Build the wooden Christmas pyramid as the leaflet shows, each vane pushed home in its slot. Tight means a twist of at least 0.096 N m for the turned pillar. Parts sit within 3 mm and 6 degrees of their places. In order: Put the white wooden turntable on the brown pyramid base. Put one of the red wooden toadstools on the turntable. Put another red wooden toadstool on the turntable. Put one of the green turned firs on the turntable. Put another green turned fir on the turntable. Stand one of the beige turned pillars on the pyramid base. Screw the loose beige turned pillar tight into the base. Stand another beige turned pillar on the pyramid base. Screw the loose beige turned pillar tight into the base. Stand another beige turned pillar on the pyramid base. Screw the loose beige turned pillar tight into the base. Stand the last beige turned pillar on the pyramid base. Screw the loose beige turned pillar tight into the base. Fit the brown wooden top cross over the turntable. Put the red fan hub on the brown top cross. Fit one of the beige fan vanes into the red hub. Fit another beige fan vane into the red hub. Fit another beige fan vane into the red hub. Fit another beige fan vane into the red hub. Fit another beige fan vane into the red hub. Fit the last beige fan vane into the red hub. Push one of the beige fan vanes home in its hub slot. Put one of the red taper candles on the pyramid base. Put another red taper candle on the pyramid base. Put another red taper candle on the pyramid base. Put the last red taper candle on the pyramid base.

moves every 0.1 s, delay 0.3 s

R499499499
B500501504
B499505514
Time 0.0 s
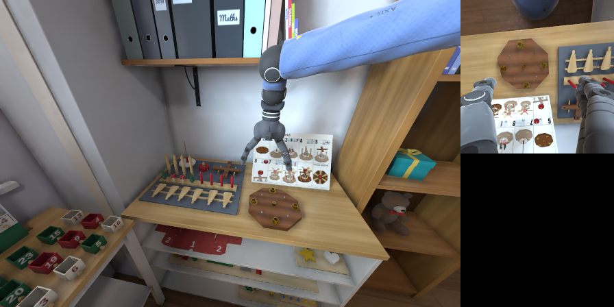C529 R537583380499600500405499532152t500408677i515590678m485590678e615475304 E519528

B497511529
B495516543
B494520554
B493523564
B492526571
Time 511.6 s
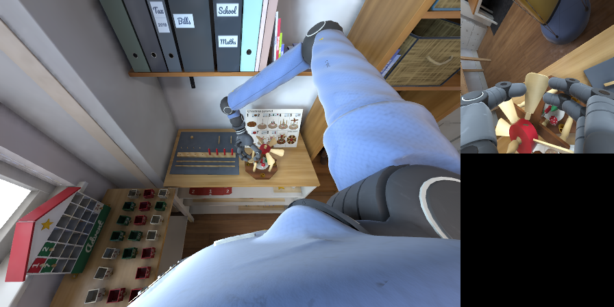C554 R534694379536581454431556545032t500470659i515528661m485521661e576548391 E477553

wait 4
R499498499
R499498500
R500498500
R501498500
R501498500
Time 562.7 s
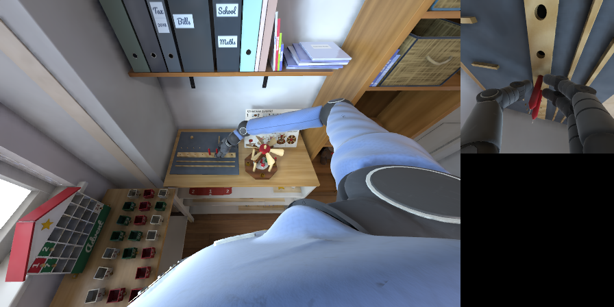C554 R479729421455586525490523403018t500479677i515519678m485520678e610602371 E477553

Rt500505500i500495500m500495500
Rt500499500i500495500m500500499
Ri500495500
Rt500504498i500499499m500496498
Rt500509497i500497498m500493499
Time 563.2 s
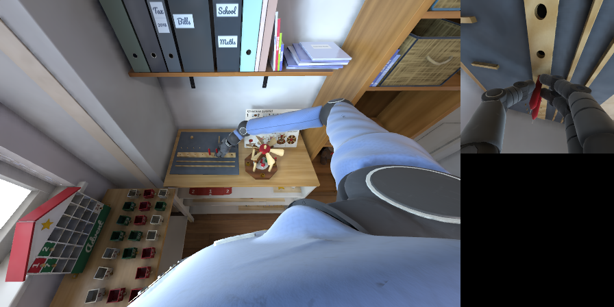C554 R479729421455586525490523403006t500485677i515512678m485515679e610602371 E477553

Rt500512496i500495497m500491498
Rm500490497
R500499499m500489496
hold
R500498499
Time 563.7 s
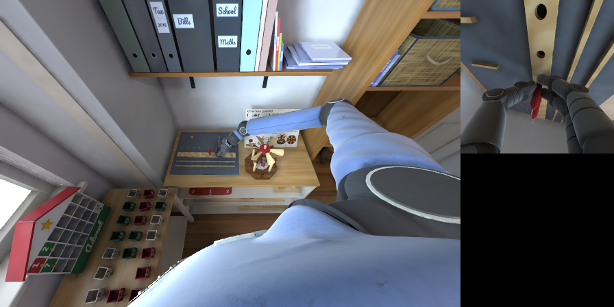C554 R479729421455586525490523403001t500487676i515507677m485515679e610602371 E477553

R500494499
R499489499
R499488499500501500500
R499489499498504500500
R500492499494509500500
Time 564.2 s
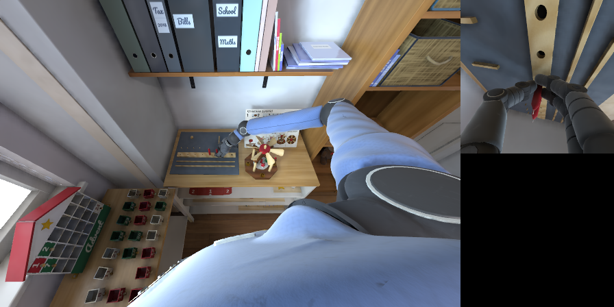C554 R479728421455586525490523403000t500488676i515504675m485515679e610602371 E477553

R500493499491514499500e493499504
R501493498488520498500e489499506
R501491498485524498500e486499507
R503491497484527496500
R505492496485527494500
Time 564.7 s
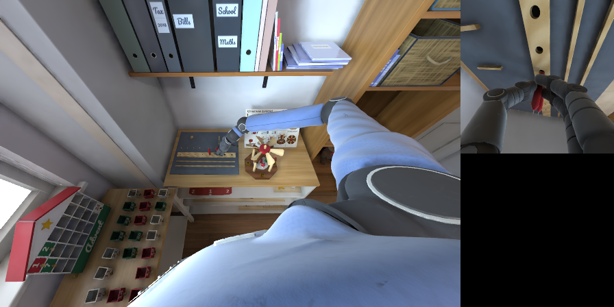C554 R479724421458587524478516404000t500488676i515504675m485515679e610600372 E477553

R506491494486527492500
R507491494486528491500
R510491494487529490500
R511492492489528489500e472497511
R513493491491528488500
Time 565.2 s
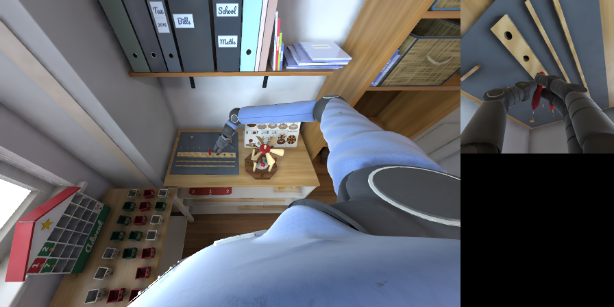C554 R482721419473595516436495423000t500488676i515504675m485515679e602600375 E477553

R514494491492529488500t500507497m500488495
R516495491493530488500e473488512
R517496490496530489500e475473516
R518496490498530490500e477466517
R519498489500531490500e480468514
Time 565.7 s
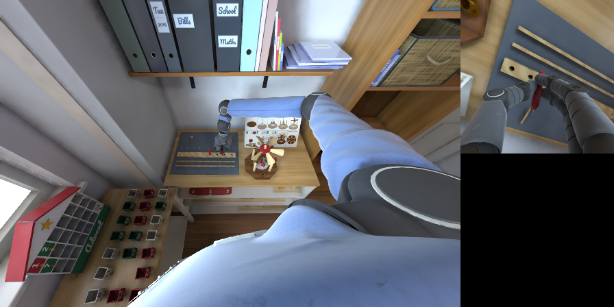C554 R489718416496600505406498466000t500488676i515504675m485515679e590600379 E477553

R520498490502531491500e483469512
R521500490503531492500e487473509
R522501490504531492500e488478507
R522501490504531492500e489486505
R522500489504530491500e488490504
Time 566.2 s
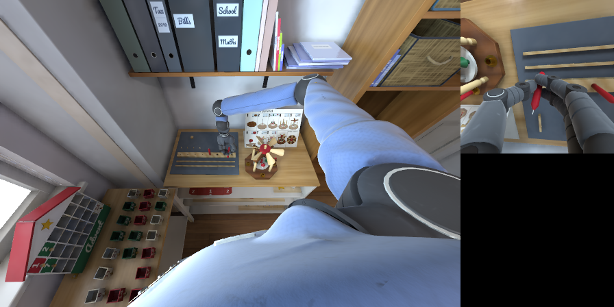C554 R500717411514599499403513521000t500488676i515504675m485515679e581584387 E477553

R522500489504529490500e483489505
R522500490504529488500e476487506
R522500491505528487500e477496504
R520499492505526487500e480501502
R519500492505524488500e477498503
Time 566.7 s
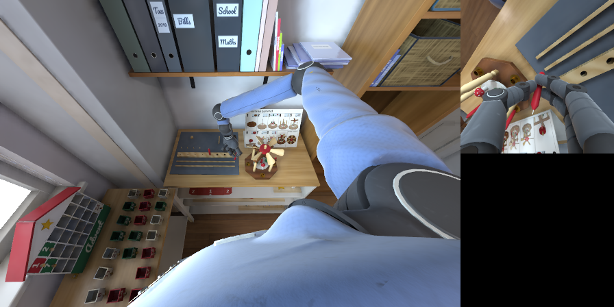C554 R512718406527596495432522570000t500488676i515504675m485515679e575575390 E477553

R517499493505520488500e478500502
R514498494504517489500e477500502
R511499494503513491500e480497501
R508499496503509494500e486498501
R510498496502505497500e496501501
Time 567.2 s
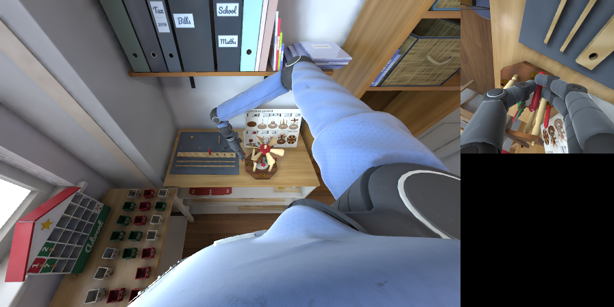C554 R523719402543589487475525594000t500488676i515504675m485515679e565572391 E477553

R512499495
R511498495
R508498496
R504498497
hold
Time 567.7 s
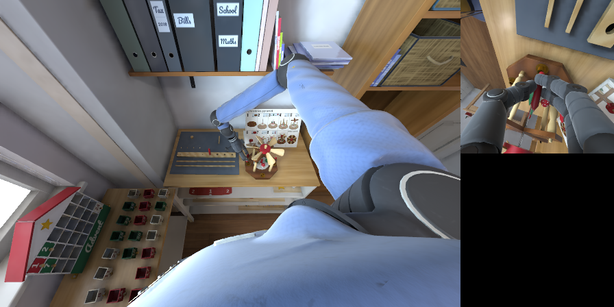C554 R530719400549586484492523597000t500488676i515504675m485515679e562570392 E477553

hold
Rt500506498m500487495
hold
hold
hold
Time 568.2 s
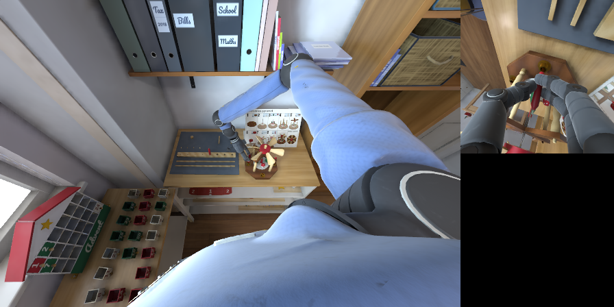C554 R532718399549586484492523597000t500488676i515504675m485515679e564570392 E477553

hold
hold
R499500498500500499500
R499502497502500498500
R498504497503500497500
R498504497503500496500
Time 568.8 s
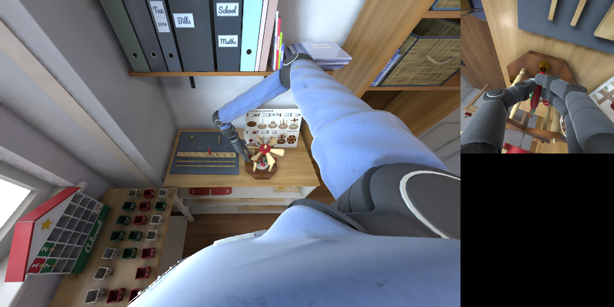C554 R532719399549586484492523597000t500487676i515504675m485515679e564570392 E477553

R498503497502499497500
R499502498
hold
R501500498
R500500498
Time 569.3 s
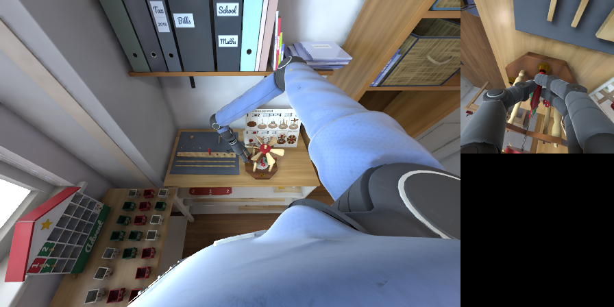C554 R531721398553584487492520598000t500487676i515504675m485515679e559572392 E477553

hold
R499500499
hold
R500500499
R500498499
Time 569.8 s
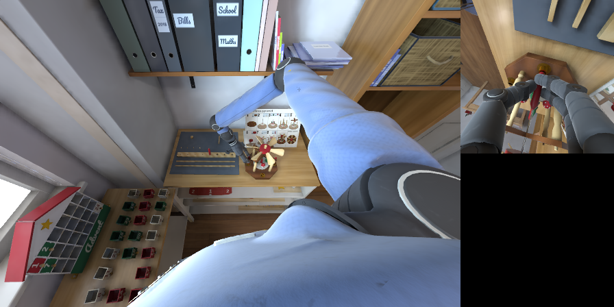C554 R531722398553584487492520598000t500487676i515504675m485515679e558573392 E477553

hold
hold
hold
hold
hold
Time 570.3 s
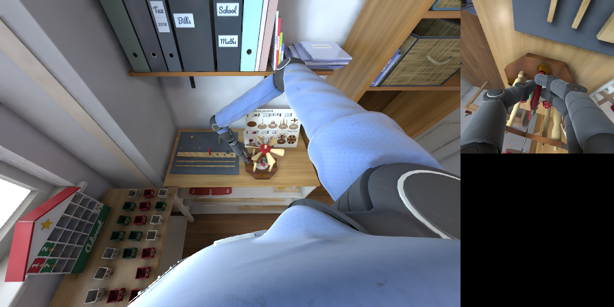C554 R531722398553584487492520598000t500487677i515504675m485515679e559573392 E477553

R500496498
R500494498
R499493499
R499494499
hold
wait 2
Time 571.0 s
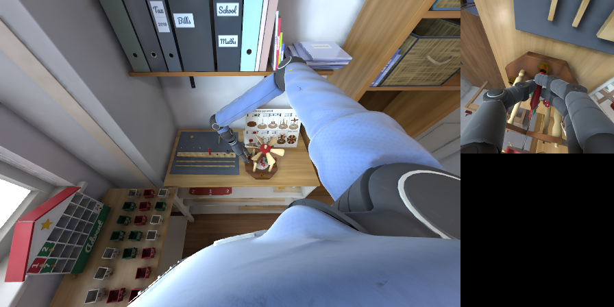C554 R531720398553584487492520598000t500487677i515504675m485515679e559572392 E477553

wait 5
R500501499501501501500
R500502499
R500501499
R499500499
R499500499
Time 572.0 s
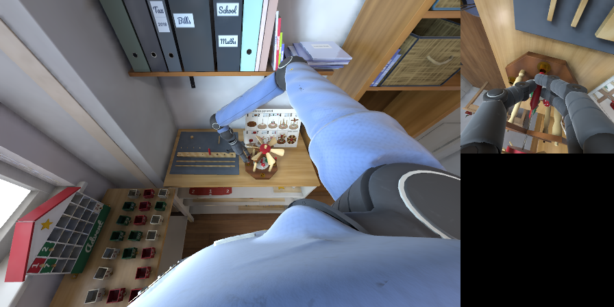C554 R531721398552584487493519598000t500487677i515504675m485515679e560572392 E477553

R499500498
R500500498
R500500499
R500500499
R499500499
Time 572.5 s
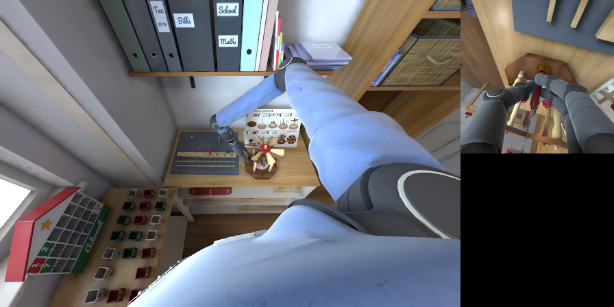C554 R531722398552584487493519598000t500487677i515504675m485515679e560573392 E477553

hold
R500498499
hold
hold
hold
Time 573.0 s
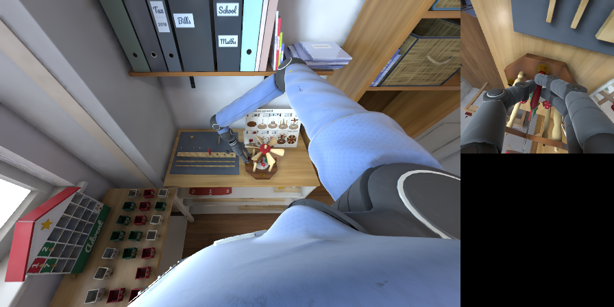C554 R531722398552584487493519598000t500487677i515504675m485515678e560573392 E477553

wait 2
R499496498
R499494498
R499493499
R500493499
hold
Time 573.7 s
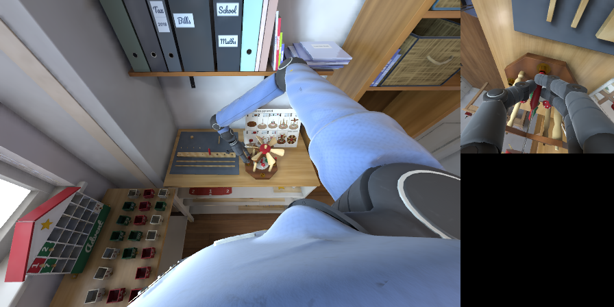C554 R531721398552584487493519598000t500487677i515504675m485515679e560573392 E477553

hold
hold
hold
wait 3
R499500499
R499502500500500501500
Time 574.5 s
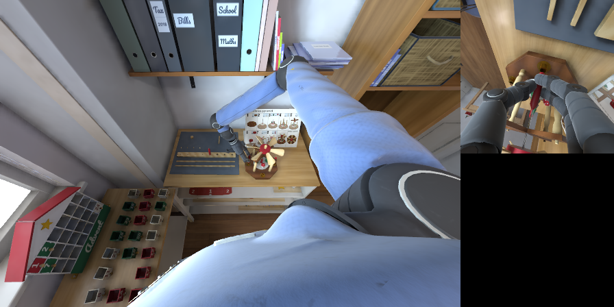C554 R531720398552584487493519598000t500487677i515504675m485515679e561572392 E477553

R499503500
hold
R499500499
R499500499
R500501498
hold
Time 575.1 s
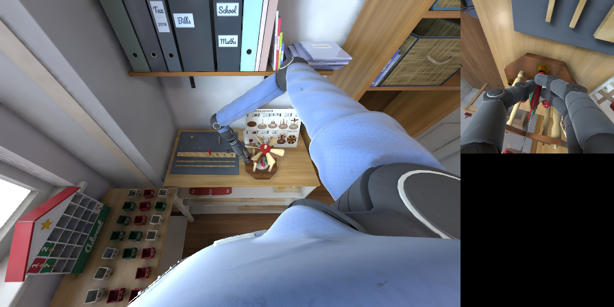C554 R531721399551585487493519598000t500487677i515504675m485515679e561573392 E477553

R500500499
hold
hold
hold
hold
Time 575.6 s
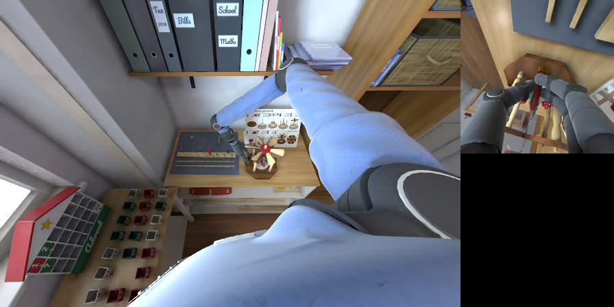C554 R531722399552585487493519598000t500487677i515504675m485515678e561573392 E477553

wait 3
R500498499
R499496499
R499493499
R500492498
R500493498
hold
hold
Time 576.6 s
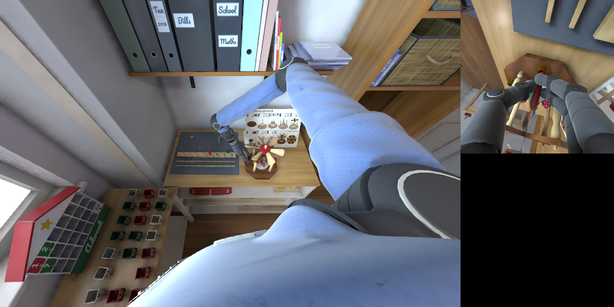C554 R531721399551585487493519598000t500487677i515504675m485515678e561572391 E477553

hold
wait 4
R500499498
R501501497499500501500
R501503496
R501502497
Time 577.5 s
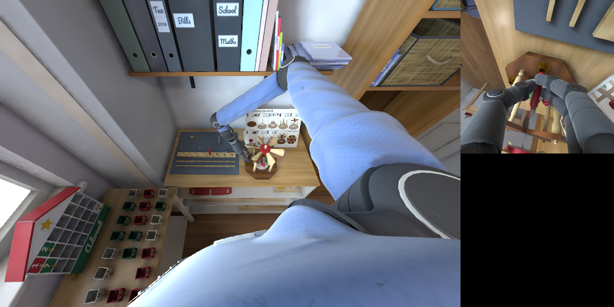C554 R531720399551585487493519598000t500487677i515504675m485515678e561572392 E477553

R500501498
hold
R499500499
R499500499
R500500498
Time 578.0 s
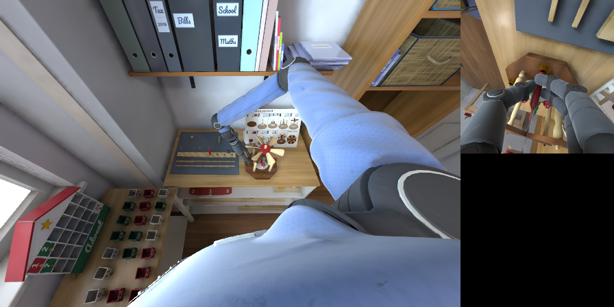C554 R532721398551585486492520598000t500487677i515504675m485515678e562573391 E477553

R500500498
R500500499
R500498499
hold
hold
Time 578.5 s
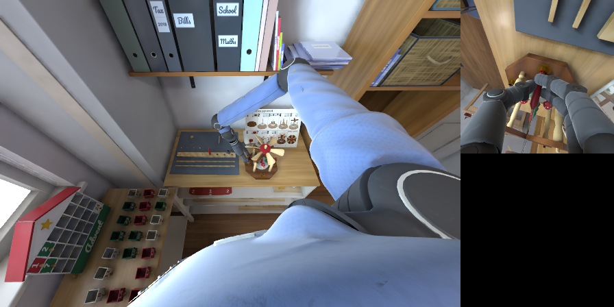C554 R532722398551585486492520598000t500487677i515504675m485515678e562573391 E477553

R499499499
hold
hold
R499496498
R500494499
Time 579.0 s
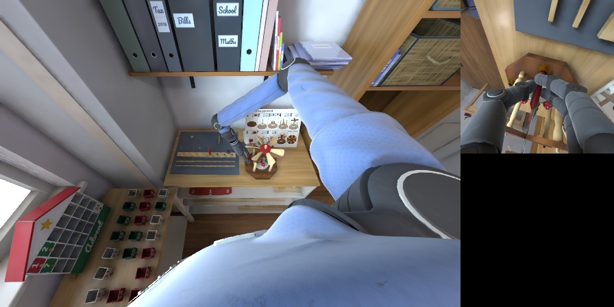C554 R532722398551585486492520598000t500487677i515504675m485515678e562573391 E477553

R500493499
R500493499
hold
hold
hold
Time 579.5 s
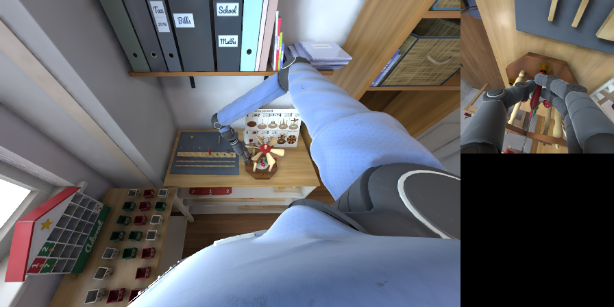C554 R532720398551585486492520598000t500487677i515504675m485515678e563572391 E477553

hold
hold
Rm500487495
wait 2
R499499499
R498502499
R497503499500500499500
R498502499
R499500499
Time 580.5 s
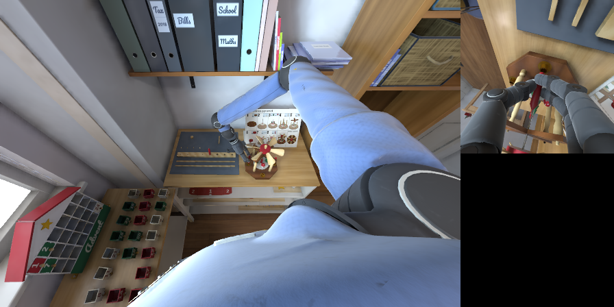C554 R532720398551585486492520598000t500487677i515504675m485515678e563572392 E477553

R500500499
hold
R499500498
R499500499
R499500499
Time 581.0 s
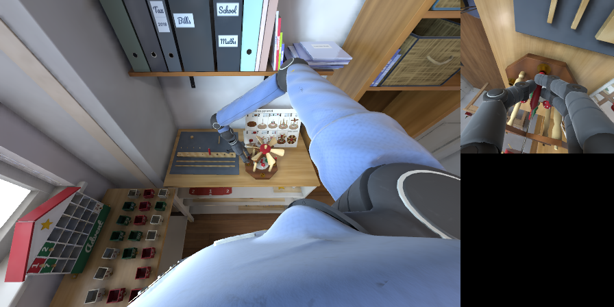C554 R531721398551585486493520598000t500487677i515504675m485515678e561573391 E477553

hold
R500499499
R500499499
hold
hold
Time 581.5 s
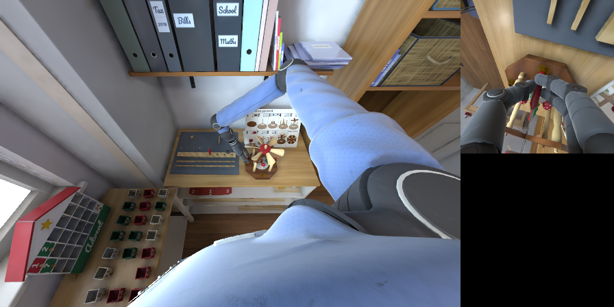C554 R531722398551585486493520598000t500487677i515504675m485515678e561574391 E477553

R499499498
R499501498
R500502499
R500503499
R500503498
R500503498
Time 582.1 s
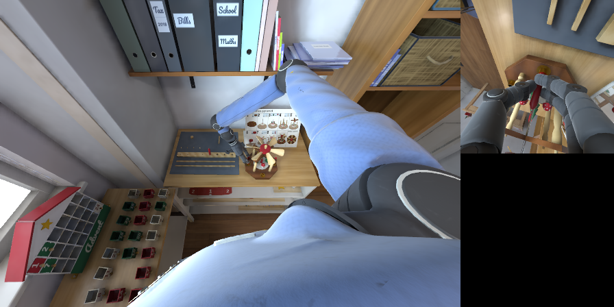C554 R531723398551585486493520598000t500487677i515504675m485515678e561574391 E477553

R500504499
R500504498
R500504498
hold
hold
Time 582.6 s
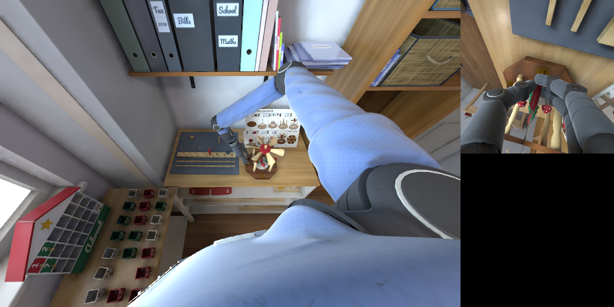C554 R531725398551585486493520598000t500487677i515504675m485514678e560576391 E477553

R500498499
hold
hold
R499499498
hold
hold
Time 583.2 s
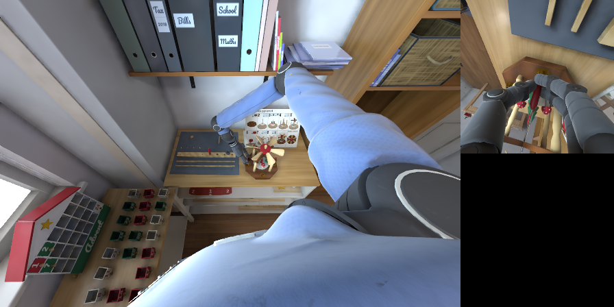C554 R531725398551585486493520598000t500487677i515504675m485514678e560576391 E477553

Rt500504499m500493497
Rt500501500m500499500
Rt500499500i500502500m500501500
R500498499t500497500i500503500m500503500
Rt500496499i500505500m500503499
Rt500493499i500510501m500507499
Rt500492500i500513502
Rt500494500i500511502m500503500
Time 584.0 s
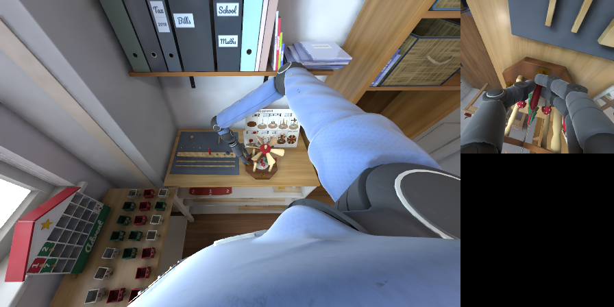C554 R531725398551585486493520598003t500485677i515505675m485517679e560576391 E477553

Ri500508501
Ri500504501
R496499500t500498500i500504501m500501500
R488499503i500503501
R479498505500498500500
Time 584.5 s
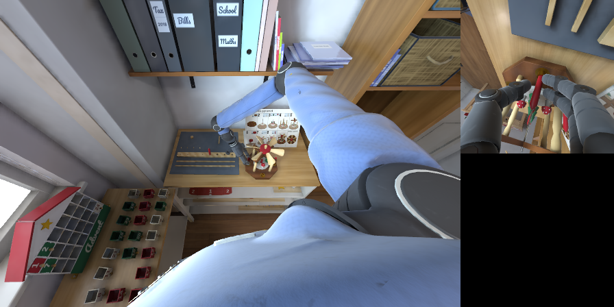C554 R531725398551585486493520598022t500477676i515519677m485522678e560576391 E477553

R473497506499493502500m500501500
R469497504498486504500
R464495502498479506500e479493501
R460494498497475506500e477489501
R459492493497472506500e478489501
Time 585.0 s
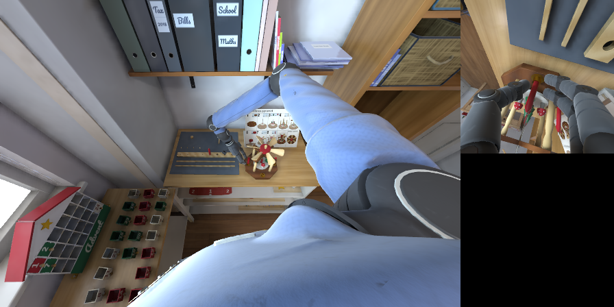C554 R524725400551585488488521597026t500475677i515523678m485523678e554577391 E477553

R461493489497471505500e479488501
R461493487498471504500
R460494486499471503500
R458494486500470503500
R457497489501471502500e469494496
